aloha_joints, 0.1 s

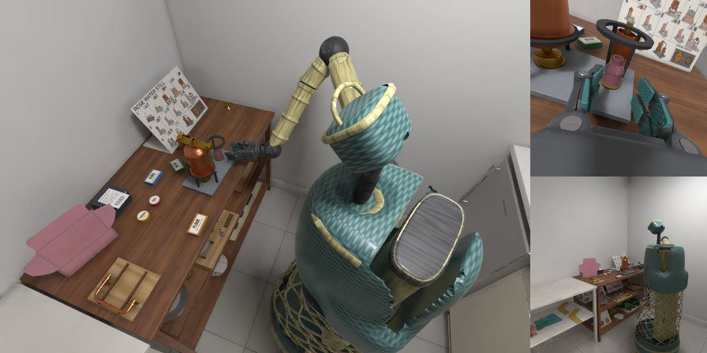R joints 122 34 22 128 -20 55 141, 739 -143 79, 87 37 -34, 39 -92 1, 57. Torso joints 593. Base. Camera -34 477 1091, 41 -47 -78, -76 -65 -1
[2.130, 0.600, 0.390, 2.237, -0.354, 0.960, 2.459, 0.51, 0.593, 0.000, 0.000, 0.000]

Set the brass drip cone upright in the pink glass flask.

[2.201, 0.623, 0.340, 2.159, -0.433, 0.672, 2.494, 0.51, 0.595, 0.000, 0.000, 0.000]
